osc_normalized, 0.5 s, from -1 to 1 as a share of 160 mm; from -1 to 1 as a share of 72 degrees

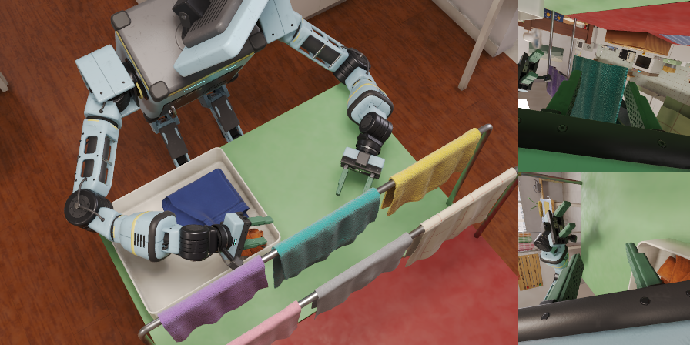R 601 -90 975, 12 85 -51, 30 -52 -80, 55. L 623 170 938, 56 -80 -22, 82 58 1, 55. Base. Camera 1142 -367 2372, -43 22 -87, 52 85 -4

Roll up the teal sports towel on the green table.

[0.213, -0.131, -0.033, 0.262, 0.554, -0.303, 0.00, 0.000, 0.000, 0.000, 0.000, 0.000, 0.000, -0.01, 0.000, 0.000, 0.000]
